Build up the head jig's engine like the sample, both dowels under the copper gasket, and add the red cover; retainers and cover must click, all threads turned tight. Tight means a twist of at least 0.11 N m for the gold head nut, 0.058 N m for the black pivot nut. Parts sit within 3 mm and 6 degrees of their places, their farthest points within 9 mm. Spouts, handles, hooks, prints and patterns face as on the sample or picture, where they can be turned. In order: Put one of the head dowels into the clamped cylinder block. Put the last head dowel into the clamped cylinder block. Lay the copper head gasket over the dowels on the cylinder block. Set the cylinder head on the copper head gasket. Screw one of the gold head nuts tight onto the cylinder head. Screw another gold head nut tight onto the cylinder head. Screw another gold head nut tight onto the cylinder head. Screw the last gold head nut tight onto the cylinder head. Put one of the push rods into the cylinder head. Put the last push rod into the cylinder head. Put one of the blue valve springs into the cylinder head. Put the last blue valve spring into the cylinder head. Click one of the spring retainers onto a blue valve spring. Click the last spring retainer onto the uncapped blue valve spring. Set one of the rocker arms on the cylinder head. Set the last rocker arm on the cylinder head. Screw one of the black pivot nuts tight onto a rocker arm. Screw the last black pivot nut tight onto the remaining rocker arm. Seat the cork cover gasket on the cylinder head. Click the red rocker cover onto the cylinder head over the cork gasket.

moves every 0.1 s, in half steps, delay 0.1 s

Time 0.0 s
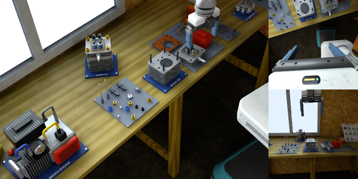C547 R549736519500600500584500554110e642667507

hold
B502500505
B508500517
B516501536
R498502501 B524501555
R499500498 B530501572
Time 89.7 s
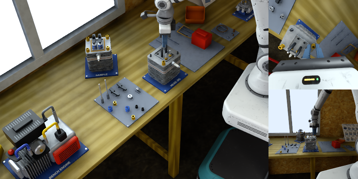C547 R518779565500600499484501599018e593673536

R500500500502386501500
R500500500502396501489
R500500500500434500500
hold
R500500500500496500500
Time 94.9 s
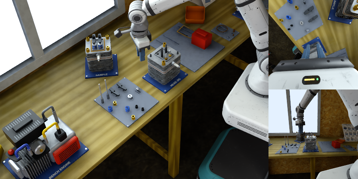C547 R489776538501600500450500586023e573681528

R454538457499394502500
R454538457500394500500
R454538457500394500500
R454538457500392500500
R456538458500392500500
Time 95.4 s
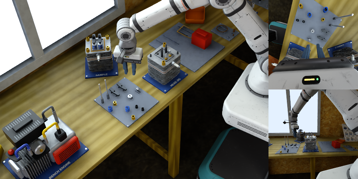C547 R476787526501600500400501505023e560690524

R456538458500394500500
R454538457499394502500
R454538457498396501500
R458546458500412500500
R463554464500436500500
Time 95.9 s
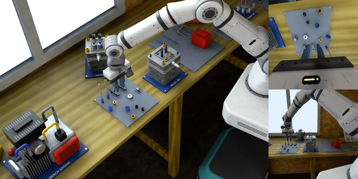C547 R464797514501600500439500420023e548702519

R477548479499464502500
R492534493
R498516499
R501506498
hold
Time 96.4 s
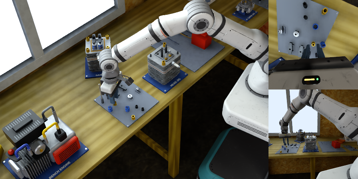C547 R460807511500600500459500409023e544707517

hold
hold
hold
R499510502
R499518502
R500522500
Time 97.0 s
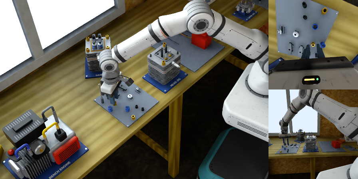C547 R460808511500600500459500409023e544708517

R500518500
R502512501
hold
hold
R501498498500500500484
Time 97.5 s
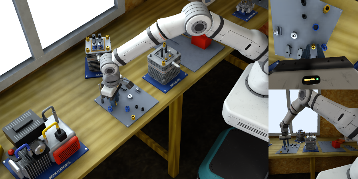C547 R460812511500600500459500409023e543709517

hold
hold
hold
hold
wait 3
R500486500
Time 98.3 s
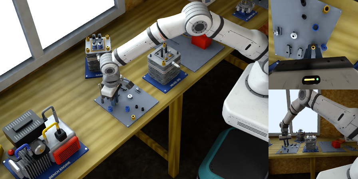C547 R460812510500600500459500409012e543709517

R501468502
R510442507
R525426514
R550424527
R573434541501502498500
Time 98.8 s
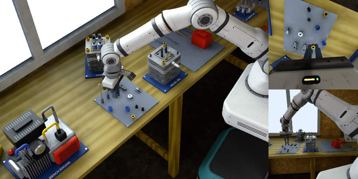C547 R466797514500600500459500409012e551699519

R584440548501504498500
R584440548
R584440548501502498500
R586442548
R586442548500502500500
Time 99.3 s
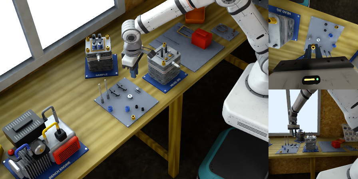C547 R488781526500600500457500410012e573681525

R586440548500504500500
R586440548
R584440548501502498500
R583442550501502498500
R585448550501502498500
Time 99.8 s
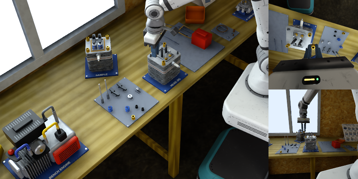C547 R511765539500600500454500411012e597671528

R587474551501502498500
R584506548501504498500
R567544541
R546566528
R523560515
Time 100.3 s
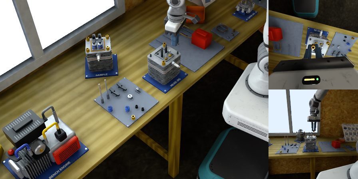C547 R530769551500600500452500412012e610668528

R509540505
R502520501
hold
hold
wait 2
R500504500
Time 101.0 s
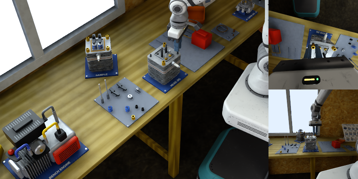C547 R531775551500600500452500412012e609669528

R500510500
R500514500
R500514500
R500512500
R500512500500508500500
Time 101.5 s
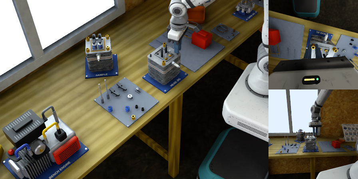C547 R531778551500600500452500412012e607669529

R500506500500550500500
R500502500500594500500
R500502500500616500500
R500502500500620500500
R500502500500620500500
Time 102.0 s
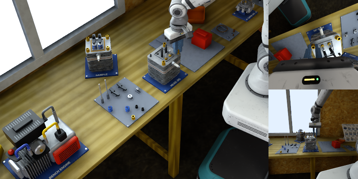C547 R531778551500600500404500472012e607669529

R500502500500620500500
R500502500500620500500
R500502500500620500500
R500502500500620500500
R500502500500620500500
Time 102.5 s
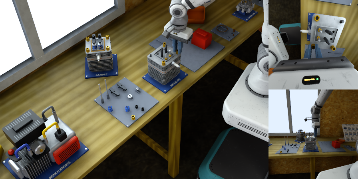C547 R531778551500600500432500574012e607669529

R500502500500620500500
R500502500500620500500
R500502500500620500500
R500502500500620500500
R500502500500620500500
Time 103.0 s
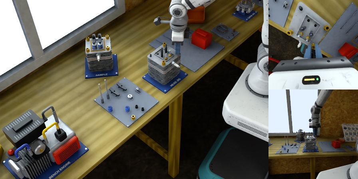C547 R531779551500600500536500593012e607669529

R500502500500620500500
R500502500500620500500
R500502500500620500500
R500502500500620500500
R500502500500620500500
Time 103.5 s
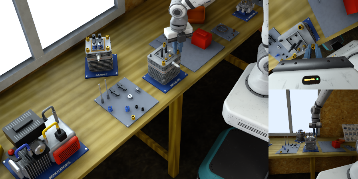C547 R531779551500600500599500510012e606669529

R500502500500620500500
R500502500500620500500
R500502500500620500500
R500502500500620500500
R500502500500620500500
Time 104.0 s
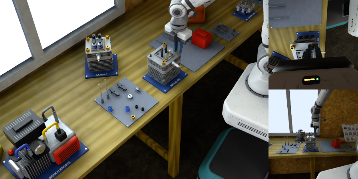C547 R531779551501600500554500416012e606669529

R500502500500612500500
R500502500500572500500
hold
R500502500500504500500
hold
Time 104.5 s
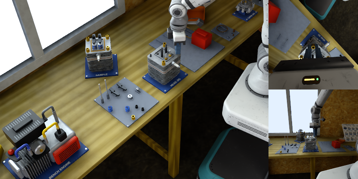C547 R531779551500600500502500400012e606669529

R500502500500500500510
R500502500500500500506
hold
hold
R500498500500492500500
R500498500500450500500
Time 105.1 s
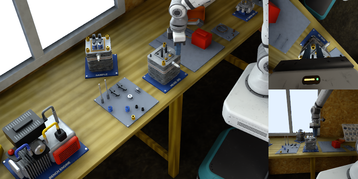C547 R531779551501600500503500400018e606669529

R500500500500408500500
R500500500500388500500
R500500500500382500500
R500498500500382500500
R500498500500382500500
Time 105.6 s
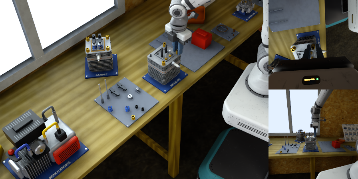C547 R531779551501600500579500439018e606669529

R500500500500382500500
R500500500500382500500
R500500500500382500500
R500500500500382500500
R500500500500382500500
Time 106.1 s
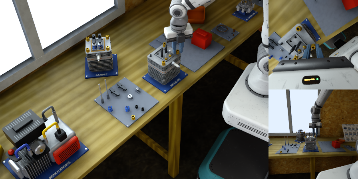C547 R531779551500600500591500542018e606669529

R500500500500382500500
R500498500500382500500
R500498500500382500500
R500500500500384500500
R500500500500384500500
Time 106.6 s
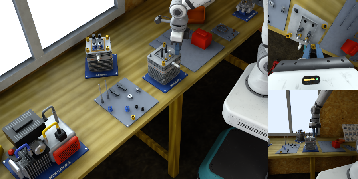C547 R531779551500600500504500600018e607669529

R500500500500382500500
R500500500500382500500
R500500500502382501500
R500498500502382501500
R500498500500382500500
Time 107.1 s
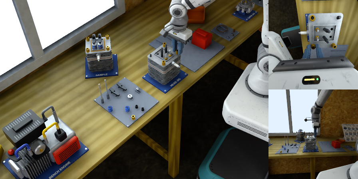C547 R531779551500600500413500550018e607669529

R500500500500382500500
R500500500500382500500
R500500500500390500489
R500500500500432500500
R500500500500474500500
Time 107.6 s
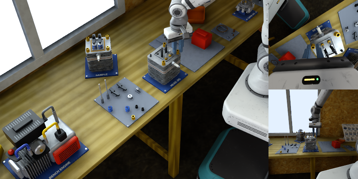C547 R531779551500600500412500452013e606669529

hold
hold
hold
R500500500500550500500
R500500500500598500500
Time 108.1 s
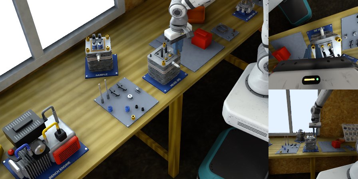C547 R531779551501600500409500460012e606669529

R500500500500616500500
R500500500500618500500
R500500500500618500500
R500500500500618500500
R500500500500618500500
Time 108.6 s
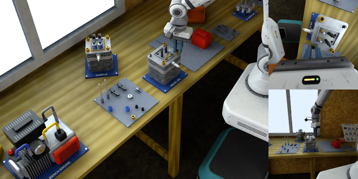C547 R531779551500600500422500562012e607669529

R500500500500618500500
R500500500500618500500
R500500500500618500500
R500500500500618500500
R500500500500616500500
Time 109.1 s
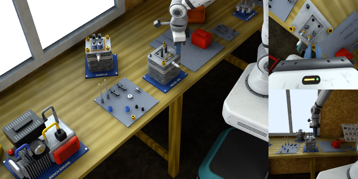C547 R531779551500600500519500598012e607669529

R500500500500616500500
R500500500500618500500
R500500500500618500500
R500500500500618500500
R500500500500618500500
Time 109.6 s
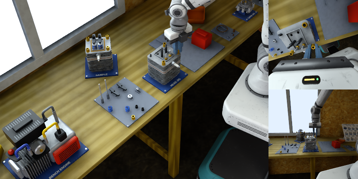C547 R531779551500600500596500529012e606669529

R500500500500618500500
R500500500500618500500
R500500500500618500500
R500500500500618500500
R500500500500618500500
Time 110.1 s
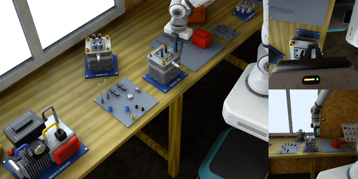C547 R531779551501600500570500428012e606669529

R500500500500618500500
R500500500500610500510
R500500500500570500506
hold
hold
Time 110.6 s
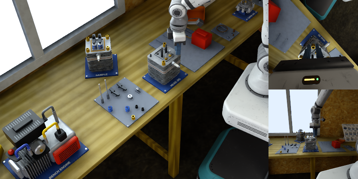C547 R531779551501600500502500400018e606669529

R500498500500492500500
R500498500500452500500
R500500500500408500500
R500500500500386500500
R500500500500382500500
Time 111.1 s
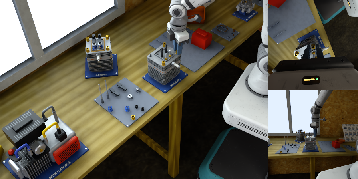C547 R531779551501600500555500417018e606669529

R500500500500382500500
R501500498500382500500
R500500500500382500500
R500498500500382500500
R500500500500382500500
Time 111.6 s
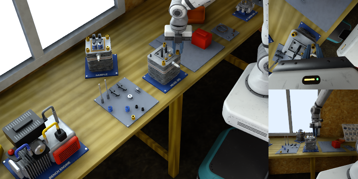C547 R531779551500600500599500511018e606669529

R500500500500382500500
R500500500500384500500
R500500500500384500500
R500500500500382500500
R500500500500382500500
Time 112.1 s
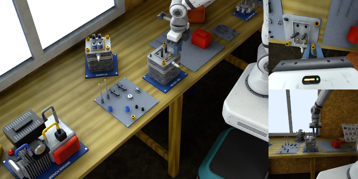C547 R531779551500600500536500593018e607669529

R500498500500382500500
R500498500501382498500
R500500500500382500500
R500500500500382500500
R502500501500382500500
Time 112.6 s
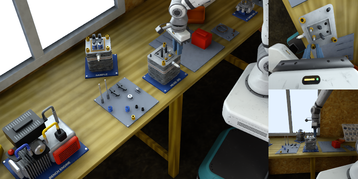C547 R531779551500600500434501575018e606669529

R500500500500382500500
R500500500500382500500
R500500500500382500500
R500498500500384500500
R500500500500392500489
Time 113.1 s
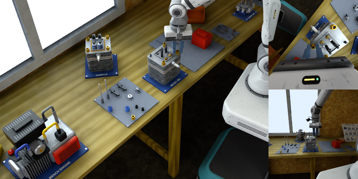C547 R531779551501600500403501476018e606669529

R500500500499430502500
hold
R500500500500496500500
hold
hold
R500500500500548500500
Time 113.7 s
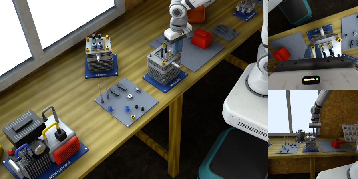C547 R531779551500600500415500448012e606669529

R500500500500598500500
R500500500500616500500
R500500500500618500500
R500500500500618500500
R500500500500618500500
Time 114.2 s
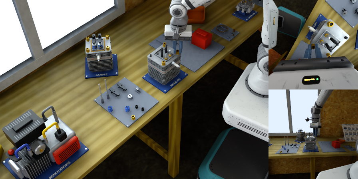C547 R531779551500600500406500534012e606669529

R500500500500618500500
R500500500500618500500
R500500500500618500500
R500500500500618500500
R500500500500618500500
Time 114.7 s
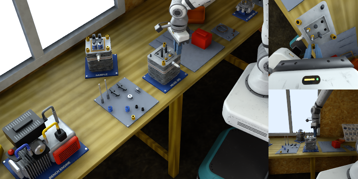C547 R531779551500600500486500599012e606669529

R500500500500618500500
R500500500500618500500
R500500500500618500500
R500500500500618500500
R500500500500618500500
